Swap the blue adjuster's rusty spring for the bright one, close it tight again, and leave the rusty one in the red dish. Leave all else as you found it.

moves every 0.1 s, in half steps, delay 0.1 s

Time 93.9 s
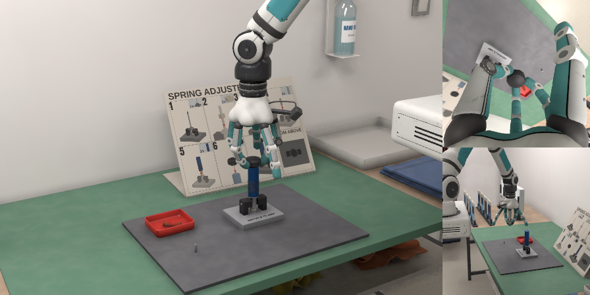C520 R512613555500600500402500480029t500478646i592470644m513519646r487518646l406469643e578477528

R505478566500466500500i498501501l501501500
R505490568502468501500
R505500566502472501500l502501501
R506512555500478500500i499500500l503501501
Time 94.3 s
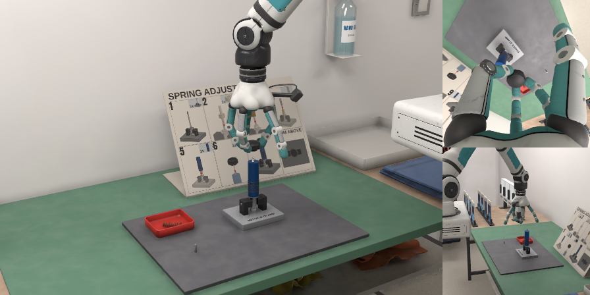C520 R513609570500600500410500456029t500478646i591471645m513519646r487518646l407470643e580477534

R505522542500482500500
R504524526502486501500i499500500l503501501
R503524512502490501500
R502514505
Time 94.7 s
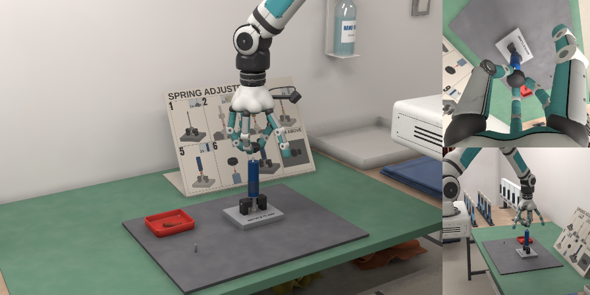C520 R513614578500600500417500445029t500478646i590471645m513519646r487518646l410471645e578481540

hold
hold
hold
R503498497
R505500498
